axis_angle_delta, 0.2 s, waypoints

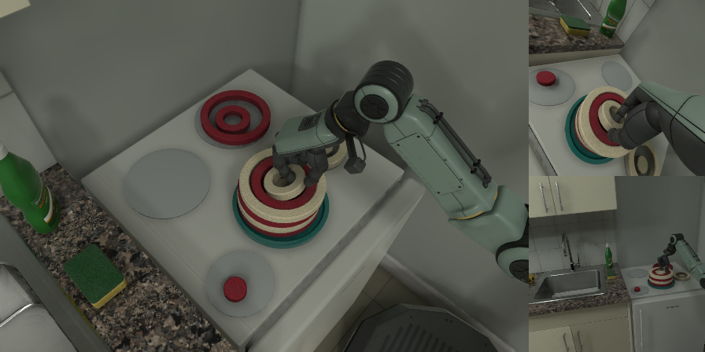R 552 62 973, -12 -5 -99, 96 24 -13, 4, tips 19 41 148, 21 76 150, 9 52 80, -13 50 71. Base. Camera 358 485 1614, 32 -49 -81, -81 -59 3

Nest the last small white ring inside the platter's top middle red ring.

position: 0.0 0.0 -0.2; rotation: 0.49 -0.82 -0.28 0.1; gripper: 0.5; thumb: 0.0 -0.1 0.0; index: 0.0 0.1 0.0; middle: 0.0 0.0 0.0; ring: 0.0 -0.1 0.0
